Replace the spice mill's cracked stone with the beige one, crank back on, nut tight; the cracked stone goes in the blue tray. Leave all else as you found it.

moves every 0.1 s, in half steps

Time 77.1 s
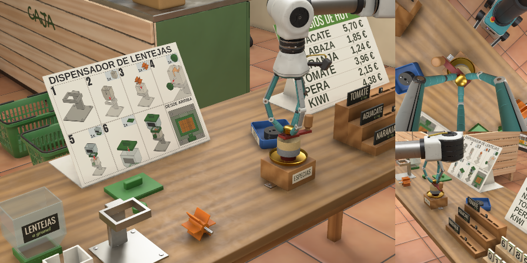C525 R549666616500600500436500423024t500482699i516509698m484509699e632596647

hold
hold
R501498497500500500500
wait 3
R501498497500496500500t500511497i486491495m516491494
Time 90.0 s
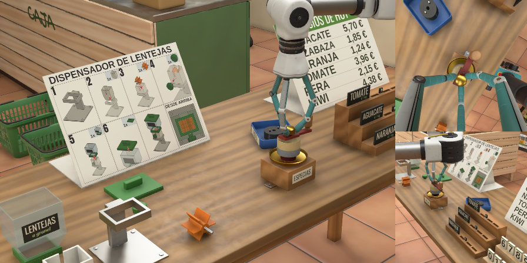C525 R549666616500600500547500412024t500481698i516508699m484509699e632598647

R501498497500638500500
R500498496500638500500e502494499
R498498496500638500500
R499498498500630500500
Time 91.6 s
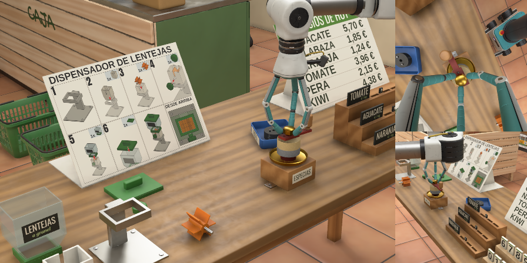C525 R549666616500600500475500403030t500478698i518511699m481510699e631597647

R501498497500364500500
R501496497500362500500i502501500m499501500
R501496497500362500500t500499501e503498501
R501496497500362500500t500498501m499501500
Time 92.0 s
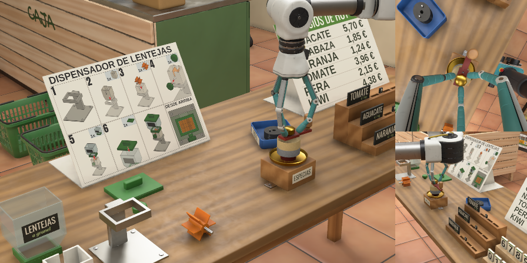C525 R549666616500600500556499417033t500477699i520512699m480511699e632598647

R501496497501362502500
R500498496501362502500
R500498496500360500500
R499498498500360500500
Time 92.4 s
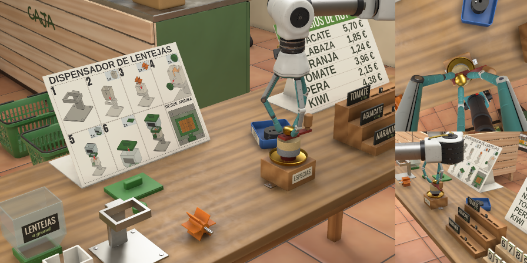C525 R549666616500600500599500489034t500476699i520512699m479512699e632598647

R499498498500362500500e504500500
R499498498500362500500
R500496496501362502500
R500498496501362502500
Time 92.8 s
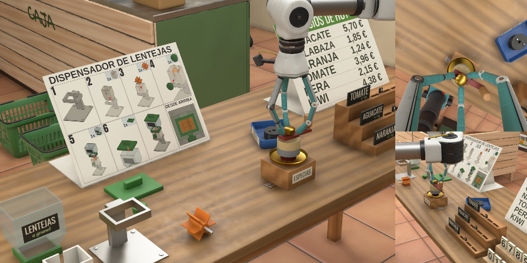C525 R549666616500600500573500568034t500476699i520512699m479512699e631598647

R501498497500362500500
R501498497502362499500
R499498498500362500500
R498498496500360500500
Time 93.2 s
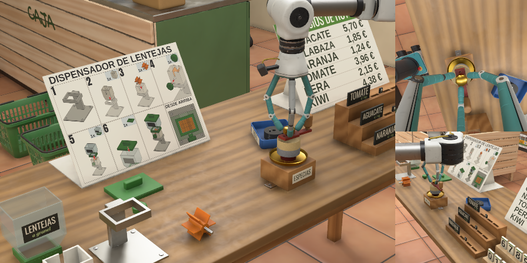C525 R549666616500600500496500600034t500476699i520512699m479512699e631599647

R499498498500360500500e503498501
R499496498500362500500
R501496497500362500500
R501498497500362500500
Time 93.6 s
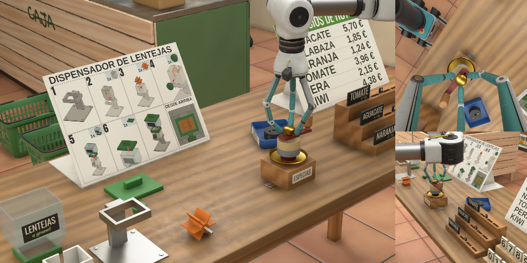C525 R549666616500600500422500562034t500476699i520512699m479512699e631599647

R501498497500368500500
R498498496500410500500
R498498496500454500500
hold
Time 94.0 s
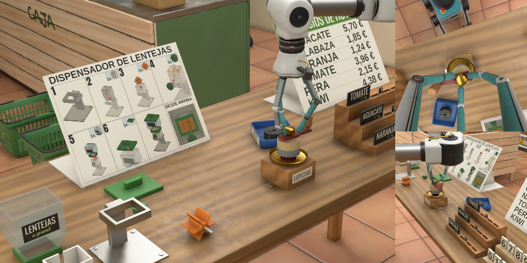C525 R549666616500600500401500517034t500476699i520512699m479512699e631600647

hold
hold
R501496497500504500500t500502500i499499500m502499500
R501496497500506500500t500505500i497498500m504498500
R501498497502508499500m504498500
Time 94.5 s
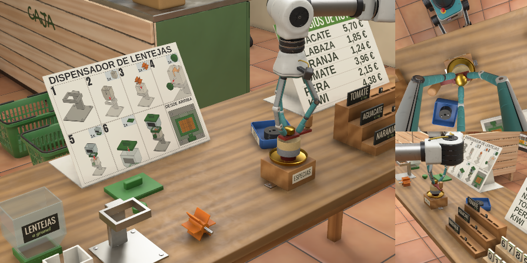C525 R549666616500600499401500516032t500477699i520511699m480511699e632600647

R501498497502516499500t500505500i497498500m504498500
R500498496500554500500t500501500i500500501m501500500
R498498496500598500500t500505498i494497498m507496497e503496501
R499498498500628500500t500510496i486493495m513491495
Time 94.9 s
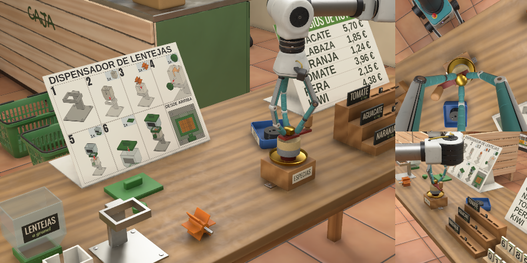C525 R549666616500600500411500545027t500481699i518510700m483511699e631600647

R499498498500636500500t500514495i483491493m517488493
R501496497500638500500m515488494
R501496497501640502500t500511497i487494496m512490496
R499496498500640500500t500508498i489496497m509492497
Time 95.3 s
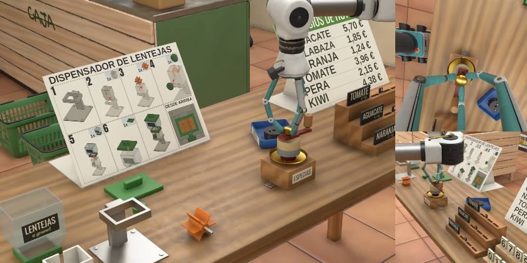C525 R549666616500600500475500597024t500482699i517509699m485510699e632599647

R499496498500640500500e504492500
R501496497500640500500m510491496
R500496496502640499500t500509497
R501496497502640499500
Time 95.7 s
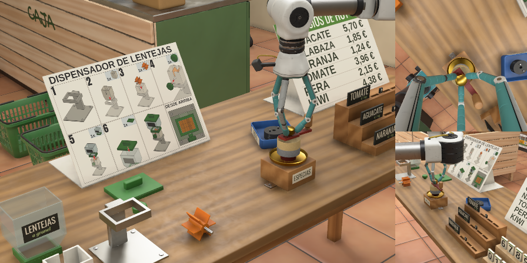C525 R549666616500600500549500587025t500481699i517509699m484509699e632598647

R501496497500640500500t500511497i488494496m512491495
R501496497500640500500t500510497i489495496m511491495
R501496497500640500500t500511497i488494496
R501496497500640500500i487494496m512490495
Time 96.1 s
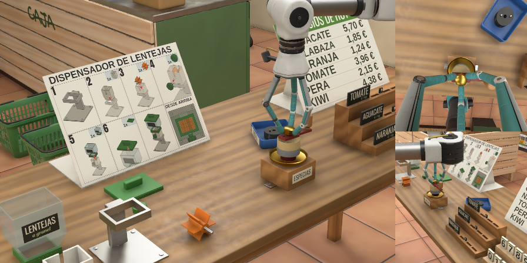C525 R549666616500600500600500509025t500481699i517509699m484509699e632599647

R501496497502640499500t500512497m513490495e503494501
R501496497502640499500t500513496i486493495m514489494
R500496496500640500500t500514496i486493495m516489494
R500496496500640500500
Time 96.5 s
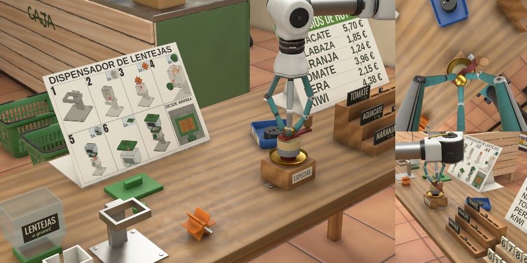C525 R549666616500600500571500430024t500482699i516509699m484509699e632598647

R501496497500640500500
R501496497500638500500e502492499
R500496496500638500500
R500496496500640500500
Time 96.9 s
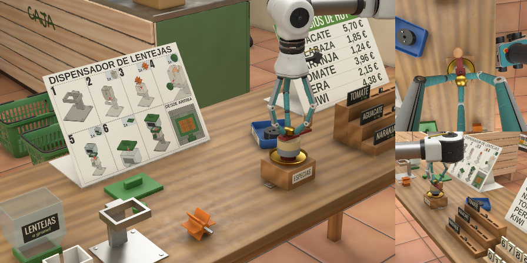C525 R549666616500600500503500400024t500482699i516509699m484509699e632597647

R500496496500632500500
R499496498500592500500
R501496497500546500500
Rt500513496i486492495m516487494
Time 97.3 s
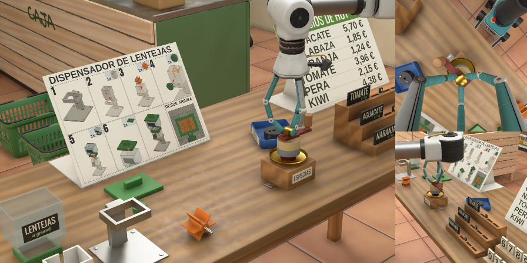C525 R549666616500600500437500423024t500482699i516509699m484509699e632597647

Rt500509497i491495497m510490496
hold
hold
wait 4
R501496497500498500500t500504499i496497499m506495498
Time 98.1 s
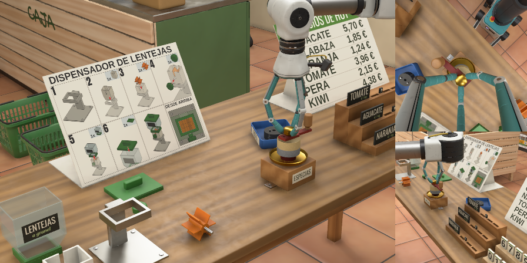C525 R549666616500600500436500423025t500482699i516509699m483509699e632597647

R501496497500494500500t500499500i500500501m500500501
R501496497500492500500i501500500m499500500
R501496497500484500500t500499500i501501500m499501500
R501498497500450500500t500498500i502501499m499501499
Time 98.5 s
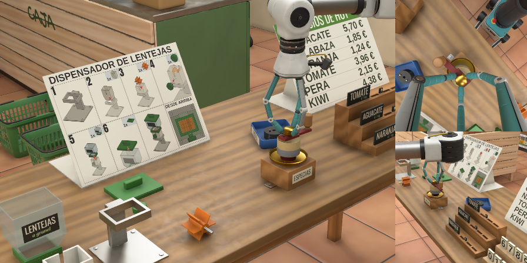C525 R549666616500600500442500419029t500480699i518510700m481510700e632597647

R498498496500408500500t500498500m498501500
R498498496502380499500m499501500
R498498496502370499500t500499500i501501500m499501500
R501498497500368500500t500499500i501501500e503500501
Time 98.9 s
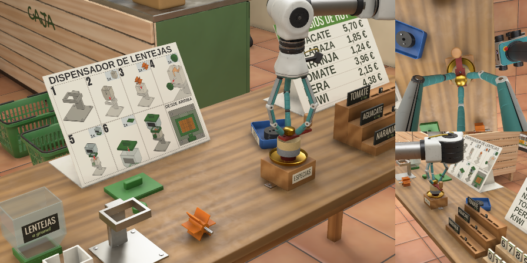C525 R549666616500600500510500400033t500478699i519511699m480512700e632598647

R501498497500368500500t500498501
R501498497500368500500i501500501
R500498496500366500500t500499500
R500498496500366500500
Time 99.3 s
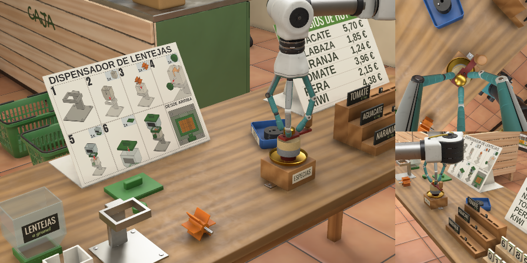C525 R549666616500600500580499440035t500476700i521512700m479512700e632598647

R499498498501368502500
R499498498501368502500e504500500
R501498497500368500500
R501498497500368500500
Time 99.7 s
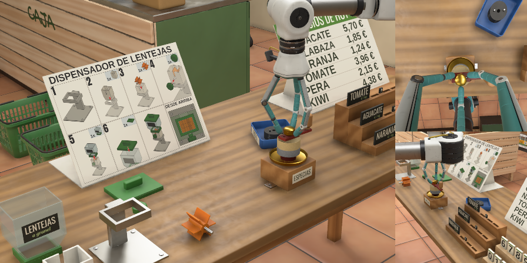C525 R549666616500600500598500518035t500476699i521512700m479512700e632598647

R500498496500368500500
R499498498500366500500
R501498497500366500500
R499500498500368500500
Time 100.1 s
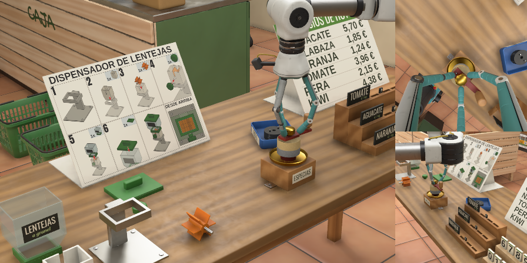C525 R549666616500600500554500584035t500476699i521512700m479512700e632599647

R498500496500368500500e505500502
R498498496500368500500
R500496496500366500500
R501498497500366500500
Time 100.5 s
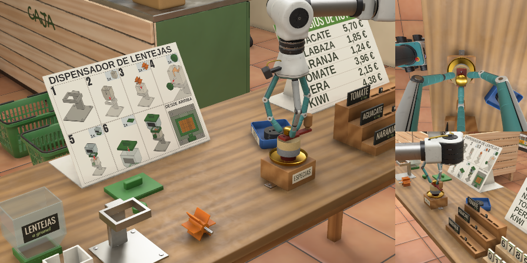C525 R549666616500600500474500597035t500476699i521512700m479512700e631599647

R501498497500368500500
R499500498500368500500
R499498498500376500500
R501498497500412500500
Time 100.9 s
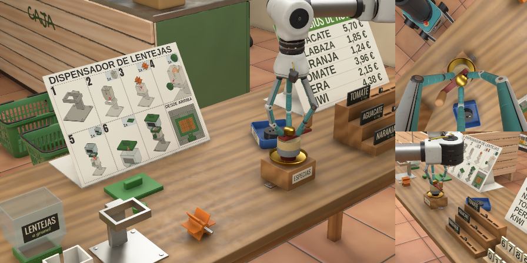C525 R549666616500600500413500550035t500476699i521512700m479512700e631600647

hold
R500498496
hold
hold
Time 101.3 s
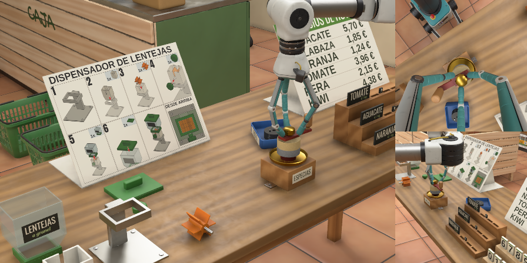C525 R549666616500600500408500540035t500476699i521512700m479512700e631600647

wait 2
Rt500505500i495497500m505498500
hold
Rt500505500i495497500m505497500
Rt500501500i497498499m502498499
Rt500506498i489494496m510494496
Rt500512495i481489492m518490493
Rt500516495i478487491m521488492
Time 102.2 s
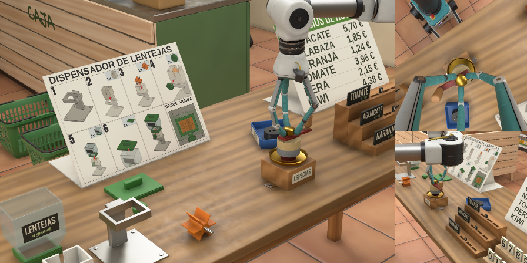C525 R549667616500600500409500540025t500482699i517510700m483509699e631600647

Rt500514495m521489492
R501496497500524500500e507494501
R501496497500566500500
R499496498500604500500
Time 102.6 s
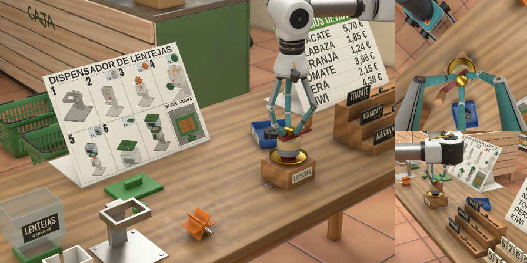C525 R549667616500600500421500561024t500483698i517508699m485511699e632600647

R499498498500624500500
R499498498500628500500i477490491m518487492
R501496497500630500500
R501496497500630500500e503496501
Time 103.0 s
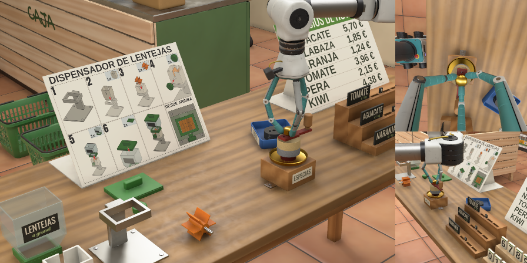C525 R549667616500600499488501599024t500482698i517508699m485510699e632600647

R501498497502630499500
R499498498502630499500i477491492
R501498497500630500500
R501498497500632500500
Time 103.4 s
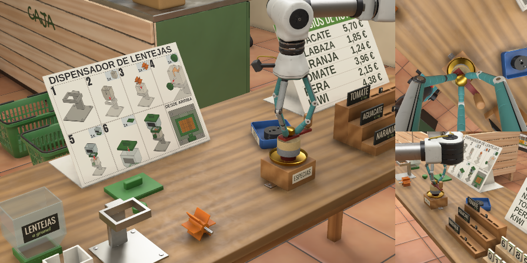C525 R549667616500600500563500578024t500482698i517508699m485509699e632599647

R501498497500632500500
R499498498500630500500e503498501
R501498497500630500500
R501498497500630500500
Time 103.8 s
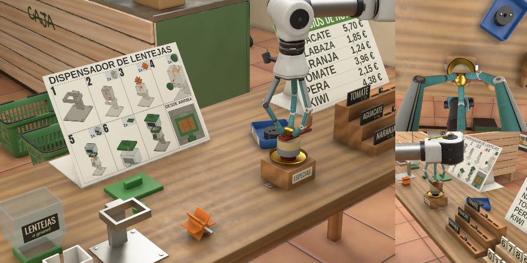C525 R549667616500600500598500518024t500482698i516508699m484509699e632599647

R501498497500630500500
R501498497500630500500
R501498497500630500500e502494499
R501498497500630500500i477492492m518487493
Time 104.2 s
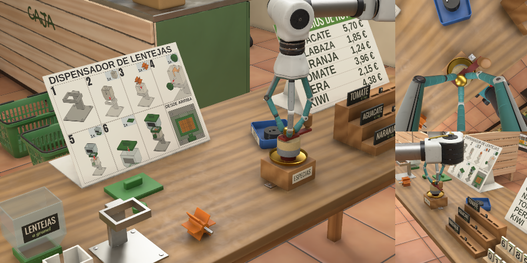C525 R549667616500600500575500433024t500482698i516508699m484509699e632599647

R499498498500630500500
R499498498500606500500
R499498498499564498500i479490492m520489492
hold
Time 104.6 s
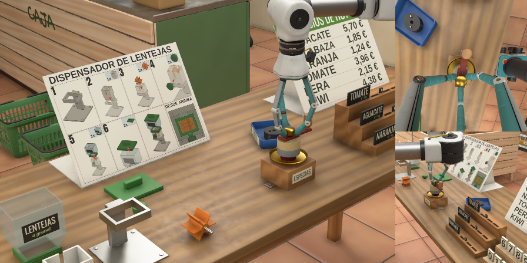C525 R549667616500600500526500404024t500482698i515510699m483509699e632598647

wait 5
R498500496
hold
hold
R498498496501510502500t500525491i466481483m534481484
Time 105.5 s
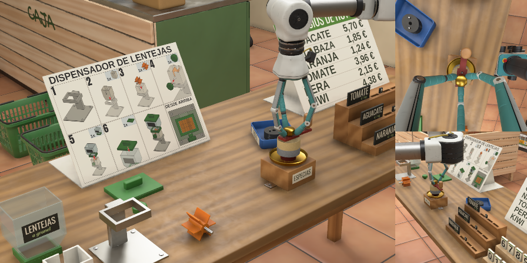C525 R549667616500600499526499403024t500482698i516509699m484509699e631598647

R498498496501522502500t500539482i450471469m550472469
R501498497500528500500t500541480i447470465m552470466
R501498497500530500500i446471465
R500498496502530499500
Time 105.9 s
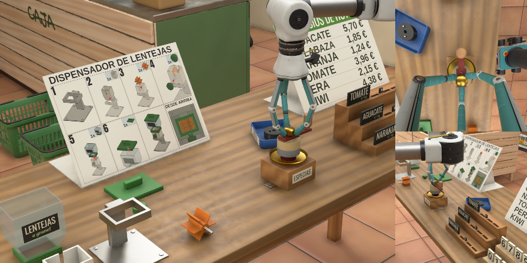C525 R549667616500600499511499401022t500484697i516508699m486510698e632599647

R500498496502530499500i445472465m550468467
R500498496502528499500
R500498496500528500500
R501498497500530500500
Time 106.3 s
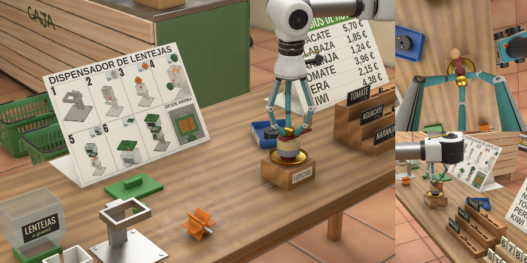C525 R549667616500600500491500400022t500484697i517506699m487511698e631599647

R501498497500530500500i443474464m548466467
R503498497500530500500i443476465
R502498495500530500500i442477465m546464468
R502498495500530500500
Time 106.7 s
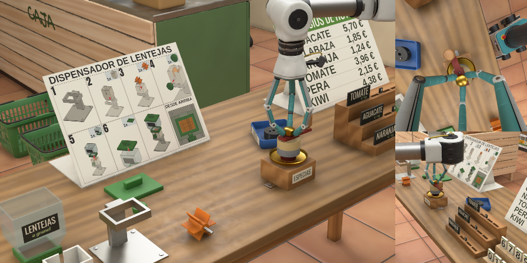C525 R549667616500600499473499404022t500484697i518506699m488512698e631599647

R502498495502530499500i441478465m545463468
R502498495502530499500e503494501
R502498495502530499500i441479465m545462468
R502498495500524500500
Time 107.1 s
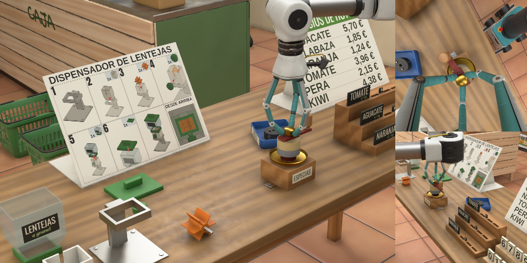C525 R549667616500600500456500410022t500484697i518506699m488512698e631598647

R502498495500516500500i440480464m544461467
R502498495501510502500
R502498495501508502500i439481464m544460467
R500498496500508500500
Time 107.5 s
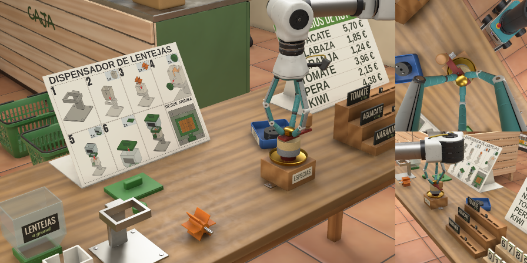C525 R549667616500600500451500413022t500484697i518506699m488512698e632598647

R500498496t501540482i439482464m543459467
R500498496502506499500
hold
hold
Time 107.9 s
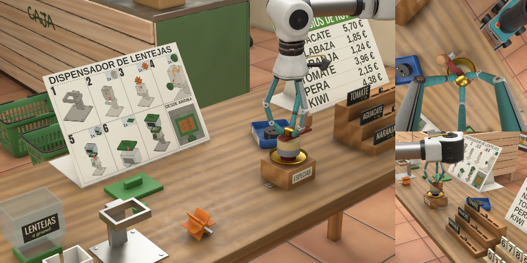C525 R549667616500600500449500414022t500484697i517507699m487511698e631598647

hold
R500498496500498500500t501531487i453480475m538473478
R500496496500496500500t500511497i482495495m512488495
R500496496500494500500t500499500i500501500m499500500
R500494496500494500500t500499500i501501500
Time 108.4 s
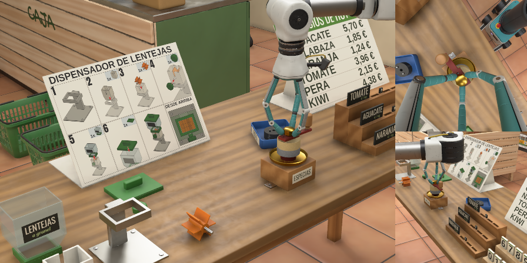C525 R549667616500600500451500413024t500482698i518507700m486512699e631598647

R500482496t500499500i501501500m499500500
R501464497t500499500i501501500m499500500
R501444497t500496500i504504500m495502500
R501430497t500494500i504505500m494502500
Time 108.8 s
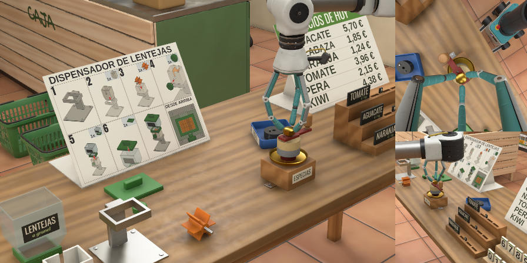C525 R549662616500600500453500412030t500479698i521509700m483513699e632596647

R499410498t500496501m495501500
R499394498t500498501i500502500m497500500
R498392496
R500406496
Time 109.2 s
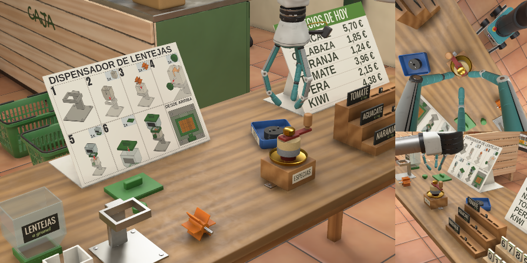C525 R549647616500600500453500412039t500474699i523513700m478514699e631588646

R501430497
R501450497
R499472498
hold
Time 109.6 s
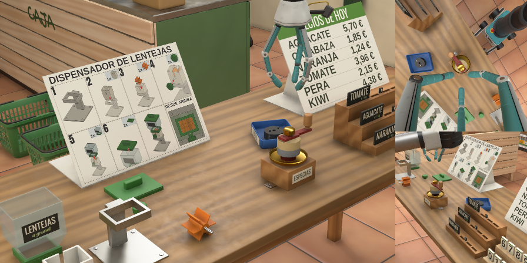C525 R549635616500600500453500412040t500474699i523513700m478514699e630583645

R498496496
hold
hold
hold
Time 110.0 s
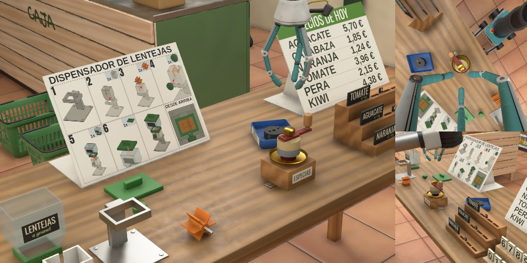C525 R549635616500600500453500412040t500474699i523513700m478514699e630583645

hold
hold
hold
hold
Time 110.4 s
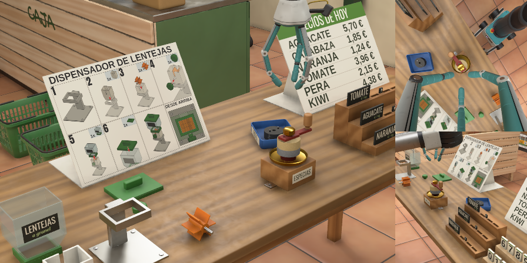C525 R549635616500600500453500412040t500474699i523513700m478514699e630583645

done
